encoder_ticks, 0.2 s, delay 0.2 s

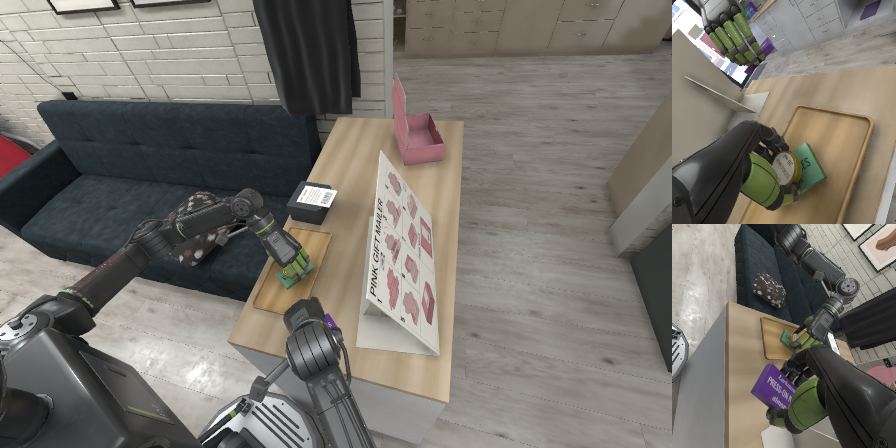R joints 84 72 -66 131 98 -67 -13, 372 -189 124, 17 -6 -98, 34 94 1, 45, tips 15 15 124, 21 76 125, 4 75 125, -12 74 122, -28 71 109. L joints 73 23 -64 81 97 -79 -53, 500 12 41, 9 -2 -100, 24 97 0, 48, tips 15 -15 124, 21 -77 126, 4 -79 125, -13 -73 122, -28 -75 109. Torso joints 366. Base. Camera 250 -442 761, 47 46 -75, 57 -81 -13
3002,2863,1299,3536,3166,1290,1899,45,15,15,124,21,76,125,4,75,125,-12,74,122,-28,71,109,2882,2307,1317,2966,3151,1152,1445,48,15,-15,124,21,-77,126,4,-79,125,-13,-73,122,-28,-75,109,366,0,0,2048

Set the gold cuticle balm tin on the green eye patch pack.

3002,2863,1299,3536,3166,1290,1899,31,15,25,123,21,71,125,4,71,124,-12,73,122,-28,71,109,2873,2308,1314,2966,3143,1159,1439,34,14,-26,123,21,-73,125,5,-72,124,-13,-73,122,-28,-75,109,366,0,0,2048
